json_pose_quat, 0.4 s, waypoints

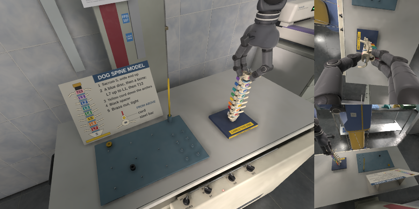R 590 -334 279, -1 0 -100, 100 -3 -1, 25, tips 0 -24 177, 15 22 178, -15 25 178. Base. Camera 264 183 616, 69 -27 -67, -44 -89 -9
{"arm": {"position": [0.590, -0.334, 0.279], "rotation": [0.004, -0.717, -0.697, 0.004], "gripper": 0.025, "thumb": [0.000, -0.024, 0.177], "index": [0.015, 0.022, 0.178], "middle": [-0.015, 0.025, 0.178]}, "base": [0.000, 0.000, 0.000]}

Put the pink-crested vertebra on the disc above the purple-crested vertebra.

{"arm": {"position": [0.590, -0.334, 0.272], "rotation": [0.003, -0.717, -0.697, 0.003], "gripper": 0.022, "thumb": [0.000, -0.023, 0.177], "index": [0.015, 0.021, 0.178], "middle": [-0.015, 0.024, 0.178]}}
